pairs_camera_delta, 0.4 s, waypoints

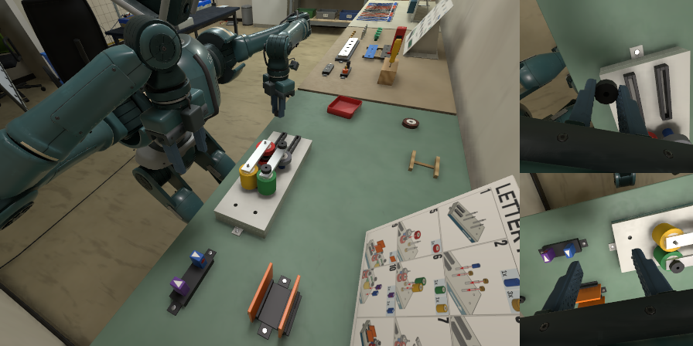R -139 -34 473, 5 71 70, 43 -65 63, 62. L 64 -215 817, 5 71 71, 57 56 -60, 26. Base. Camera 542, -5 -71 -70

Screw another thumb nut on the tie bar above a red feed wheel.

R: position x=+0 y=+0 z=+0 rotation rx=+0.1 ry=+0.0 rz=+0.0 | L: position x=-45 y=+62 z=-101 rotation rx=+0.8 ry=+14.1 rz=+14.1 grip=-26 | base forward=+0 left=+0 turn_left=+0.0
